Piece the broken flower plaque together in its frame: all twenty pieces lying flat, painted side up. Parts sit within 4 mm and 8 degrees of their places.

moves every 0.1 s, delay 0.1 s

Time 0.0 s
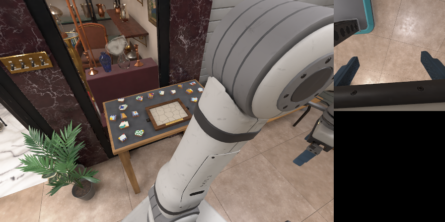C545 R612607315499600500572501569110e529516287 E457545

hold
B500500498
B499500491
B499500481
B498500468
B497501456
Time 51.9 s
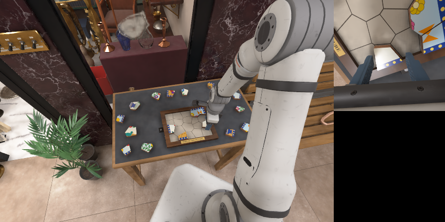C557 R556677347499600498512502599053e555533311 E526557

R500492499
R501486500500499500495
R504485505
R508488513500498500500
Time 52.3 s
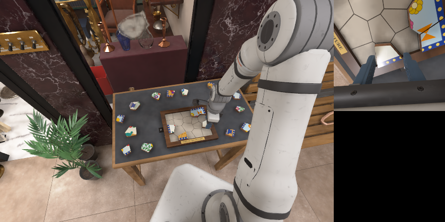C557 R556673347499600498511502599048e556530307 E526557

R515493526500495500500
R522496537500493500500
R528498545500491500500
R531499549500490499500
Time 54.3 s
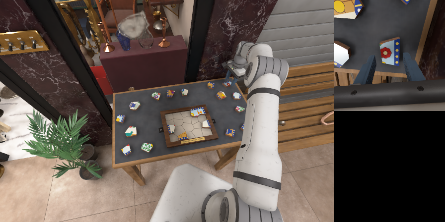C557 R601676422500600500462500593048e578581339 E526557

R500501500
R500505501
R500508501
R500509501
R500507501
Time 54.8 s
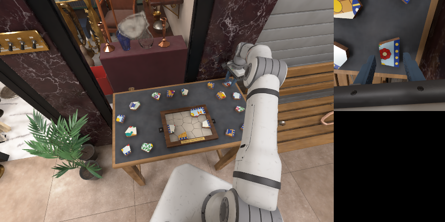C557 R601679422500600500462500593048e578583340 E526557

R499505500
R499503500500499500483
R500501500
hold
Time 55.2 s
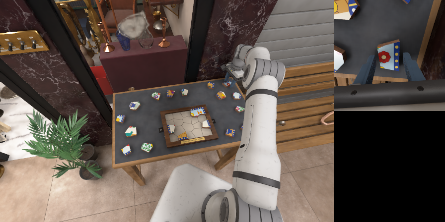C557 R601681422500600500461500592041e578584340 E526557

hold
hold
hold
R500497499500500500495
R500487497
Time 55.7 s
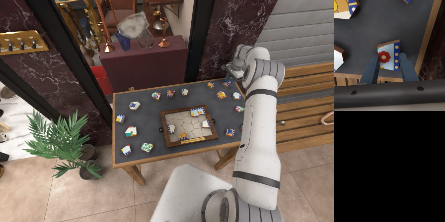C557 R601681422500600500461500592035e578584340 E526557

R500476495
R497473493
R491477490500501500500
R479484483
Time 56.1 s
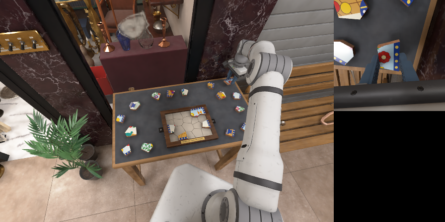C557 R599671419500600500462500592035e577574337 E526557

R467489475500502500500
R457494467500503501500
R452498463499503501500
R450500461499502500500
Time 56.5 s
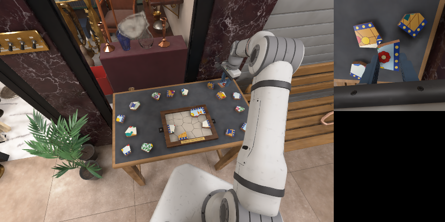C557 R583668407500600500465500594035e569557331 E526557

R449500461499502500500
R449499461500503500500
R450499460500503501500
R450500459500503501500
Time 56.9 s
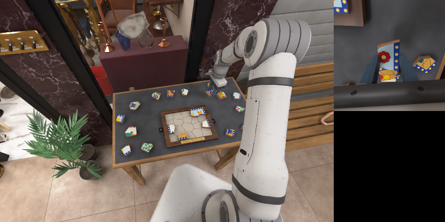C557 R562668390501600500469500595035e558545323 E526557

R450501460
R450503460499502500500
R452504461499503500500
R457505465
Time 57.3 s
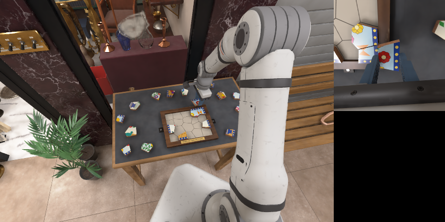C557 R542669373501600500472500596035e547537315 E526557

R464505471500502501500
R477505481
R489504490
R496502497
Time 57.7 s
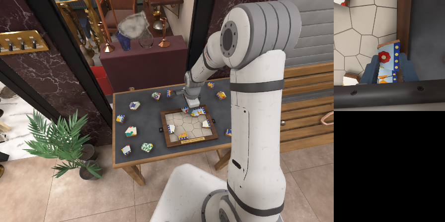C557 R531672364500600500474500597035e541535312 E526557

hold
R500499500
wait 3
R500501500
R500503501
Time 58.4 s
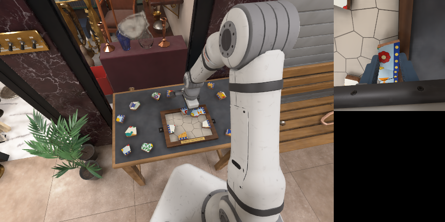C557 R531672364500600500474500597035e541535312 E526557

R500504501
R500505500
R500505500
R500506500
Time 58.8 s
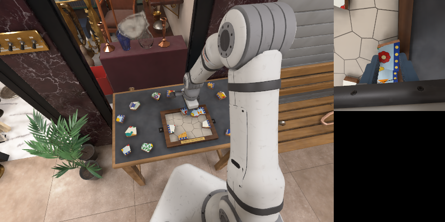C557 R531674364500600500474500597035e540537314 E526557

R500506500
R500505500
R500505500
R500504500
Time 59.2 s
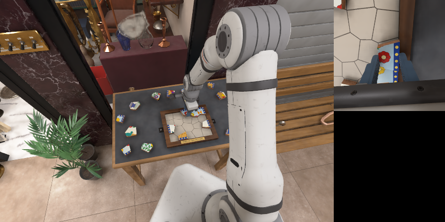C557 R531676364500600500474500597035e540538316 E526557

R500503500
hold
hold
R500500500500500500510
R500500500500500500506
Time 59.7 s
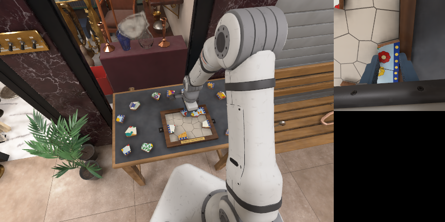C557 R531677364500600500474500597035e540539316 E526557

hold
hold
R500498500
R500492499
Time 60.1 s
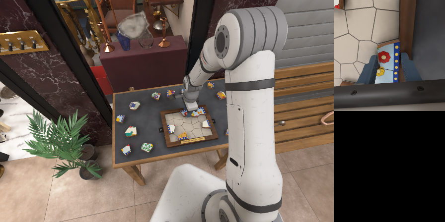C557 R531677364500600500474500597041e540539316 E526557

R500486501500499500522
R500485506500498500500
R500487515500497500500
R499492531500493500500
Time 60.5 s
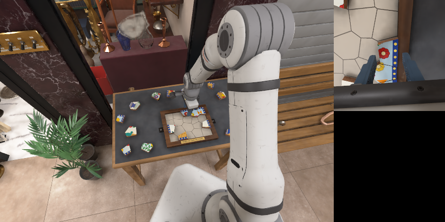C557 R531672366500600500472500596055e541536314 E526557

R498498545500489500500
R498504556500487500500
R498508559500486500500
R498510555500487500500
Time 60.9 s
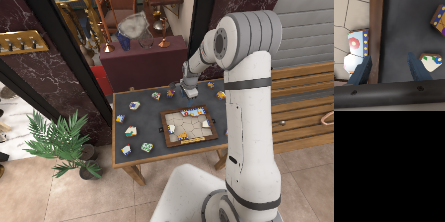C557 R530672385500600500457500590063e540547324 E526557

R499511545500490500500
R499509529501493500500
R500506515
R500502505501499500500
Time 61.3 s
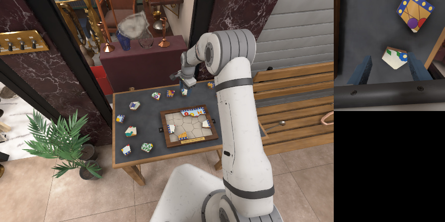C557 R529676401500600500445500584063e540558331 E526557

hold
hold
hold
R499504501
R500508501
